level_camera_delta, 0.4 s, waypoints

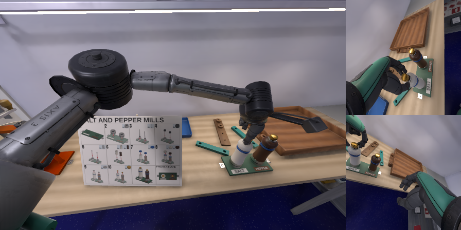R 501 238 112, 0 100 -1, 23 1 97, 28, tips 15 25 125, 24 68 125, 7 68 125, -10 40 66, -22 39 60. L 272 328 284, 0 100 -2, -71 -1 -71, 28, tips 15 -25 125, 23 -69 126, 7 -69 126, -10 -41 65, -22 -40 59. Base. Camera 508, -1 60 80, 100 2 0

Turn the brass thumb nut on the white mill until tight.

R500500500500500500499t499501499m500501500r500500500l500501500 L501500501500417501493t500495500i500506500m500505500r500500500l500500500 B500500500
